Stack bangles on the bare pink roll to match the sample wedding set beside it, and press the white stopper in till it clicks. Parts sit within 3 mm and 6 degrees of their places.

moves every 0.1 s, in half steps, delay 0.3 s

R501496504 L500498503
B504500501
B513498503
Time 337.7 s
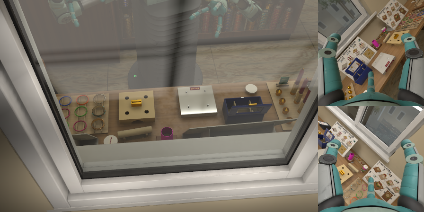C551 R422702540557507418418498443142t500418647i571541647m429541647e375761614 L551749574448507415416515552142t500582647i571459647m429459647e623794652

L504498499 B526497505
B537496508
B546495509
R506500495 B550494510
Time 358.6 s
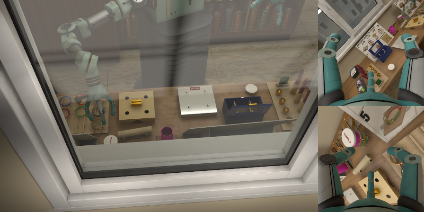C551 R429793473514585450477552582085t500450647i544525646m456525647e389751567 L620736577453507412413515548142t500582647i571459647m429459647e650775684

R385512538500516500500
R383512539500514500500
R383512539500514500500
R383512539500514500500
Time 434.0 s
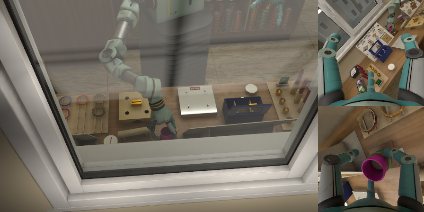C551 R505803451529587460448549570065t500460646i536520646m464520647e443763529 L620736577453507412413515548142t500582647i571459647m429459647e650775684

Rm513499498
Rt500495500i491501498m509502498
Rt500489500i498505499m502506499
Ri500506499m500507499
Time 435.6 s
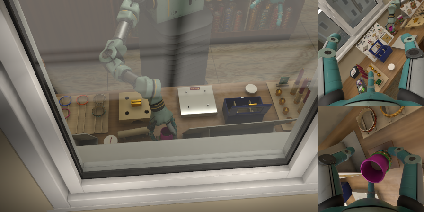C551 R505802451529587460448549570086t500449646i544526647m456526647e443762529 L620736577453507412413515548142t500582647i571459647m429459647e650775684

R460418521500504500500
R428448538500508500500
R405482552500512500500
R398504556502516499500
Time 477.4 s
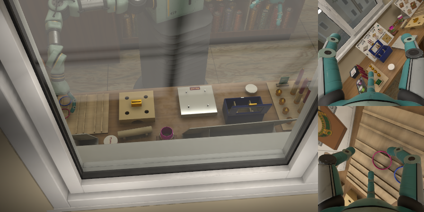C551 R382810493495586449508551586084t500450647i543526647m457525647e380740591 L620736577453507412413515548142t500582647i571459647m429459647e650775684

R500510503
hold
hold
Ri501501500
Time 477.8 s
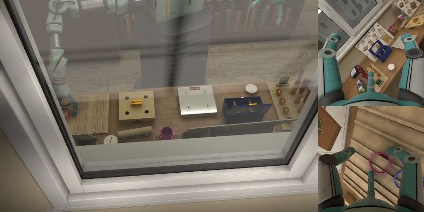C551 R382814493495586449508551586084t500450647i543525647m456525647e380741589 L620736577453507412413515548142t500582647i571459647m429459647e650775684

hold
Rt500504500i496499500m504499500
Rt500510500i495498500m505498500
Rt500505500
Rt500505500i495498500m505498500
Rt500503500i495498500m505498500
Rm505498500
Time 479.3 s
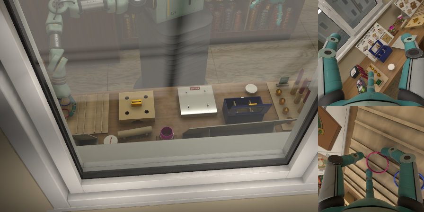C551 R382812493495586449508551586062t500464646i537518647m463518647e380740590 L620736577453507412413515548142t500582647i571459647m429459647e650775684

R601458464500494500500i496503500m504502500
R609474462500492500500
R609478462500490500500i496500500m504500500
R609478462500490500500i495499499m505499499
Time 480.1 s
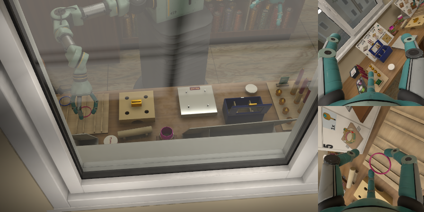C551 R417798481499586449501551586067t500460647i536522647m464522647e386747574 L620736577453507412413515548142t500582647i571459647m429459647e650775684

R611476460498484501500m506497499
R609478462498484501500i493497499m507497499
R609476462499484498500
R611478463499486498500
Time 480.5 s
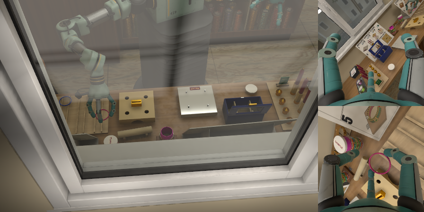C551 R438794474504586450492550586066t500460647i536521647m464521647e395752560 L620736577453507412413515548142t500582647i571459647m429459647e650775684

R609478462500486500500m507498498
R609478462500486500500i492498499m508498498
R611476460500486500500
R612478462500488500500
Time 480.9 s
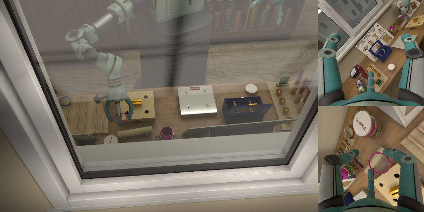C551 R456791467509586450485551585066t500460647i536520647m464520647e404755550 L620736577453507412413515548142t500582647i571459647m429459647e650775684

R611478463498490501500i491498499m508499499
R611484463497490500500
R608488463497492500500
R599496468i490499498
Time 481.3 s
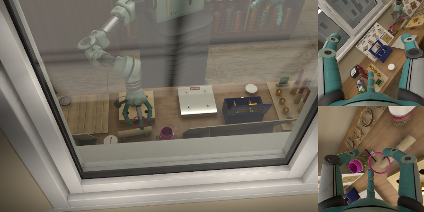C551 R478787460513587452478550584065t500460647i536520647m464519646e420755538 L620736577453507412413515548142t500582647i571459647m429459647e650775684

R583502474500498500500m509499499
R555510484
R529514491
R509512498i490499498
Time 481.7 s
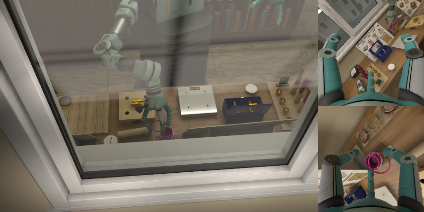C551 R498786453515586452474551582065t500460647i536519647m464520646e438754529 L620736577453507412413515548142t500582647i571459647m429459647e650775684

Rm510499498
Ri490500498m511499498
hold
hold
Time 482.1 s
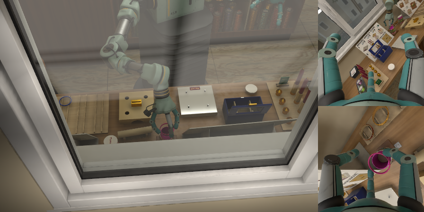C551 R504789451515586452474550582065t500460647i535519647m464520647e445755527 L620736577453507412413515548142t500582647i571459647m429459647e650775684

Rm511499498
Ri489499498
R496498501m512499498
hold
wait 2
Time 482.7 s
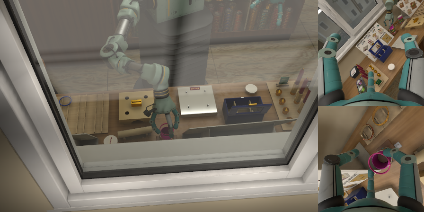C551 R504789451515586452474551582065t500460647i536520646m464520647e445755527 L620736577453507412413515548142t500582647i571459647m429459647e650775684

R497504500i488499498m512498498
R499512498m513498498
R499522498
R500526500
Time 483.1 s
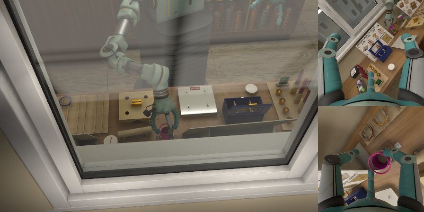C551 R503789451515586452474551582065t500460647i536520646m464520647e445755527 L620736577453507412413515548142t500582647i571459647m429459647e650775684

R498528501
R498526501i487499498
R498516501
Rm514498497
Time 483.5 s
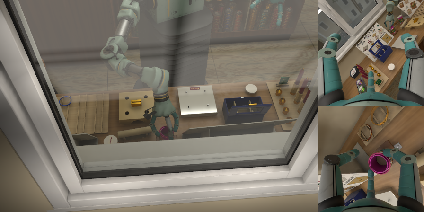C551 R504794451515586452474550582065t500460647i536520646m464520647e445758527 L620736577453507412413515548142t500582647i571459647m429459647e650775684

R498500501i487498498
hold
hold
Rt500499500i487498498
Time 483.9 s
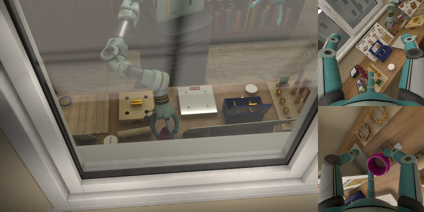C551 R504796451515586452474551582065t500460647i536521647m465520647e445759528 L620736577453507412413515548142t500582647i571459647m429459647e650775684

Rt500490500i495503499m505503499
Ri497504499m503505499
Rt500492500i499505499m502505499
Ri500504500m501504500
Ri501504500m500504500
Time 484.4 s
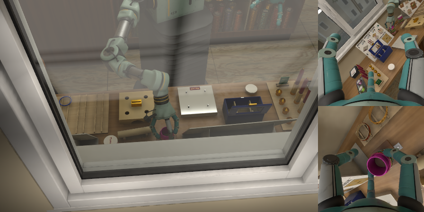C551 R504796450515586452474551582070t500455647i536522647m464521646e445759528 L620736577453507412413515548142t500582647i571459647m429459647e650775684

Ri502503500m498504500
Ri502502500m497503500
Ri503501500m497502500
Ri504499500m496499500
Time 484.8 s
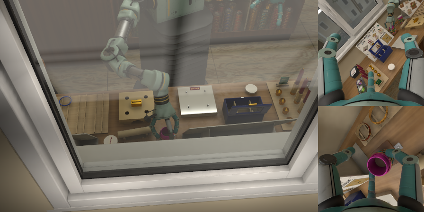C551 R504797451515586452474551582078t500450647i538526646m463526646e445759528 L620736577453507412413515548142t500582647i571459647m429459647e650775684

R498496501i504498500m496498500
R498484501
R498464501
R511446516
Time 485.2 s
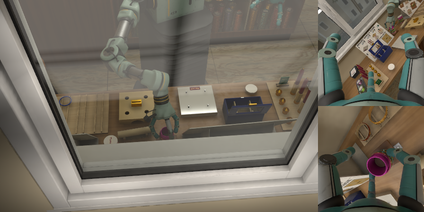C551 R503797451515586452474551582082t500450647i541526646m459527646e445759528 L620736577453507412413515548142t500582647i571459647m429459647e650775684

R531436536500498500500
R556448560500494500500
R572470575500490500500
R581490586500488500500
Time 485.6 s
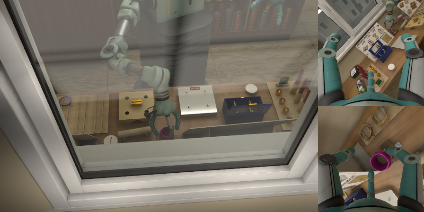C551 R506789453515586452474551582083t500450647i543525646m457525646e446755527 L620736577453507412413515548142t500582647i571459647m429459647e650775684

R583496587500486500500e522488495
R584498589500484500500e526480494
R585498587502482499500e538484492
R585498587502482499500e543494492
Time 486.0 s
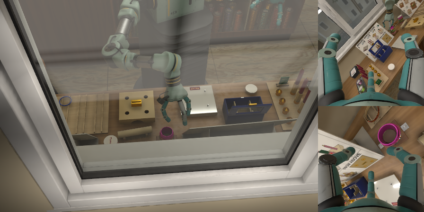C551 R518785466518586452469551580083t500450647i543525646m457525646e447753526 L620736577453507412413515548142t500582647i571459647m429459647e650775684

R587498583502480499500e553500491
R587496581500480500500e562500492
R590498578500480500500
R592498577500480500500
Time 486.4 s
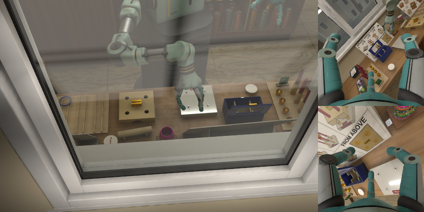C551 R535785483523586455460551576083t500450647i543525646m457525646e453750525 L620736577453507412413515548142t500582647i571459647m429459647e650775684

R595498574500478500500e574490497
R596498573502478499500e579482503
R598496569500478497500e583486505
R598498566499480498500e589498508
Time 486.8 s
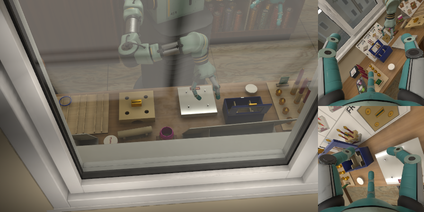C551 R553785497529586458450551570083t500450647i543525646m457525646e465750524 L620736577453507412413515548142t500582647i571459647m429459647e650775684

R600500562500480500500
R602504560500482500500
R602512560502482499500
R602526558500484497500e590510525
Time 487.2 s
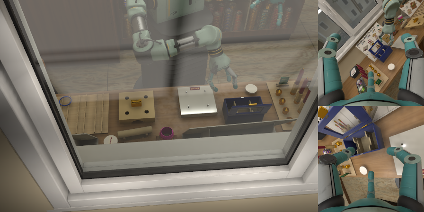C551 R572785511535586462441551562083t500450647i543525646m457525646e480747525 L620736577453507412413515548142t500582647i571459647m429459647e650776684

R600538552499484498500e587512531
R590550544499486498500
R579560537499488498500
R563564528499492498500
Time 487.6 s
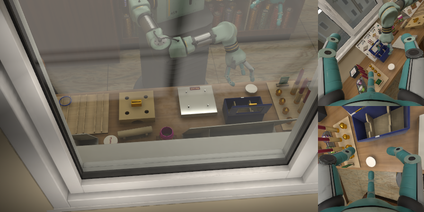C551 R594790523539586467434551555083t500450647i543525646m457525646e502748531 L620736577453507412413515548142t500582647i571459647m429459647e650775684

R544562520e542528525
R523548512e527518516
R508532506
R500518503
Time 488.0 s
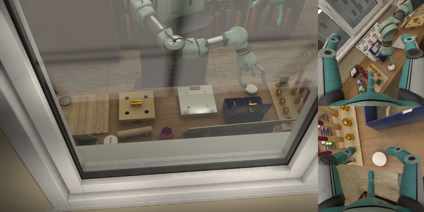C551 R607802529541586469431551551083t500450647i543525646m457525646e513755537 L620736577453507412413515548142t500582647i571459647m429459647e650775684

hold
R497500500
hold
hold
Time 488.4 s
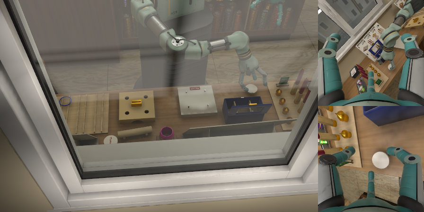C551 R609807529541586469431552551083t500450647i543525646m457525646e515757538 L620736577453507412413515548142t500582647i571459647m429459647e650775684

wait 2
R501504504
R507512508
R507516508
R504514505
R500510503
